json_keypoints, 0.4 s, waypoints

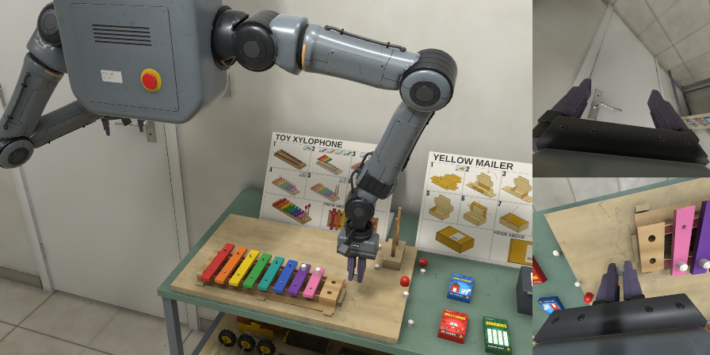R 115 -456 99, 0 0 -100, 0 100 0, 13. L 347 365 313, 39 27 -88, -57 82 0, 94. Base. Camera -972 -651 944, 83 33 -46, 36 -93 -3
{"right": {"points": [115.0, -455.9, 219.5, 115.2, -472.4, 99.5, 115.2, -439.5, 99.5]}, "left": {"points": [300.5, 332.0, 418.2, 315.0, 411.8, 313.0, 379.8, 318.0, 312.4]}, "base": [0.0, 0.0, 0.000]}

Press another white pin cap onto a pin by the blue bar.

{"right": {"points": [137.3, -307.6, 229.0, 137.2, -317.6, 109.0, 137.2, -297.6, 109.0]}, "left": {"points": [300.7, 332.1, 418.5, 315.2, 411.9, 313.3, 379.9, 318.0, 312.8]}, "base": [-0.1, 0.0, 0.000]}
